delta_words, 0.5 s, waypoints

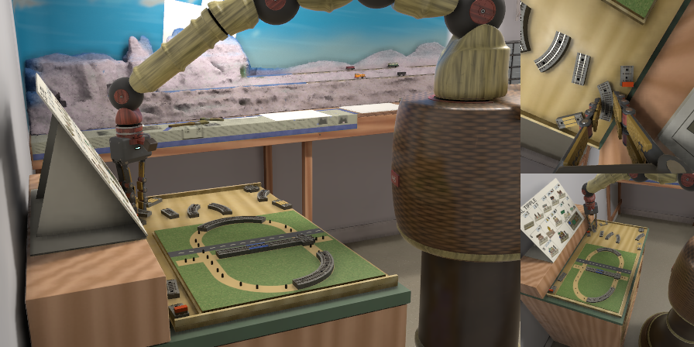R -321 433 1376, 0 100 0, -64 0 -77, 24. Base. Camera 468, -1 25 97, 100 3 0

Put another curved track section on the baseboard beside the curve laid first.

R right 45 up 39 near 59 ccw 5 close 10 B500500500
